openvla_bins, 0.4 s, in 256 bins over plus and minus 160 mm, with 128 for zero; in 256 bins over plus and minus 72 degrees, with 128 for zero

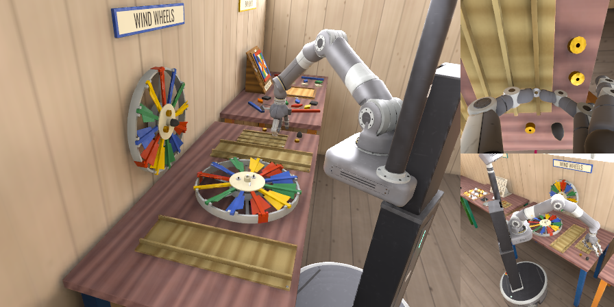R 253 -106 1758, -2 89 46, 38 -41 83, 9, tips 0 -19 157, 30 113 166, 0 14 160, -30 112 167. Base. Camera 1520, 2 -89 -46

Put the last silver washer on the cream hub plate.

127 114 116 128 126 127 0 128 128 128 128 120 132 128 128 128 128 121 132 128 128 128
